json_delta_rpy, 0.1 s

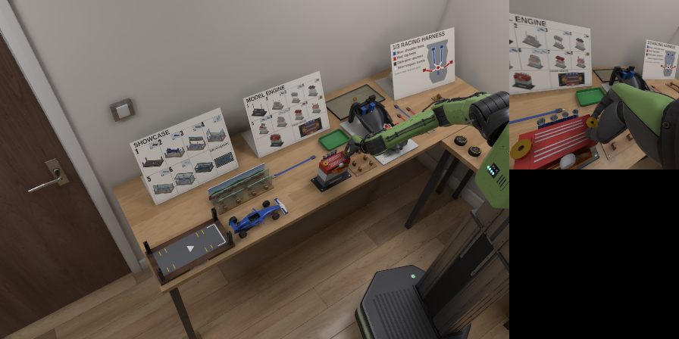R 301 -523 146, 34 -13 -93, -37 -93 0, 9, tips 15 30 125, 15 65 126, 6 44 74, -10 40 66. Base. Camera 924 547 1447, -12 -63 -77, -98 20 0

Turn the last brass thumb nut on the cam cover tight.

{"arm": {"rotation": {"roll": 0.0, "pitch": 0.0, "yaw": -0.2}, "grip": 0.00, "thumb": {"thumb_x": 1.5, "thumb_y": 8.0, "thumb_z": -5.3}, "index": {"index_x": 2.0, "index_y": -7.5, "index_z": -5.4}}}
